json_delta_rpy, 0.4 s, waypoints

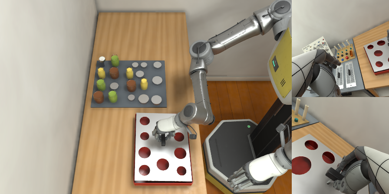R 637 185 116, 4 1 -100, 100 -4 4, 13, tips 16 36 134, 26 65 135, 7 65 135, -11 47 60. L 384 449 362, 0 0 -100, -95 -30 0, 104, tips 9 10 133, 25 -112 135, 6 -113 135, -11 -113 131. Base. Camera 738 714 1268, -2 -55 -83, -100 4 0

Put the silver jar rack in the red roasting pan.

{"right": {"position": {"x": -5.3, "y": -5.2, "z": -9.0}, "rotation": {"roll": 0.0, "pitch": -0.1, "yaw": 0.0}, "grip": 0.00, "thumb": {"thumb_x": 0.0, "thumb_y": 16.8, "thumb_z": -5.2}, "index": {"index_x": -1.8, "index_y": -8.9, "index_z": -2.8}, "middle": {"middle_x": -0.6, "middle_y": -8.1, "middle_z": -3.8}, "ring": {"ring_x": 0.0, "ring_y": 0.1, "ring_z": 0.0}}, "left": {"position": {"x": -0.3, "y": 0.2, "z": 0.1}, "rotation": {"roll": 0.1, "pitch": 0.0, "yaw": 0.0}}}
